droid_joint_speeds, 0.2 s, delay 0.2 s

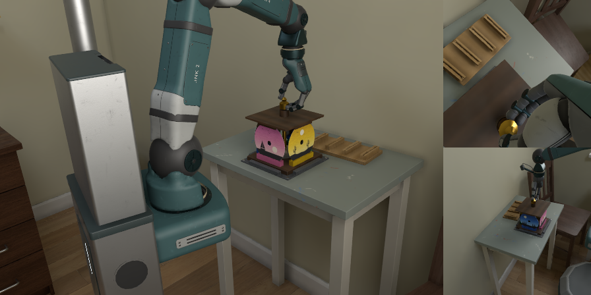R joints -20 10 103 68 94, 477 184 193, -16 58 -80, 22 -77 -60, 22, tips 15 27 124, 23 63 125, 7 66 125. Torso joints 475. Base. Camera -214 -798 565, 40 83 -39, 89 -46 -6

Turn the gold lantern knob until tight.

[-0.15, -0.11, 0.14, -0.04, 1.88, 0.92, 0.005, 0.004, -0.003, 0.000, 0.000, 0.000, 0.000, 0.000, 0.000, 0.000, 0.000, 0.000, 0.00]
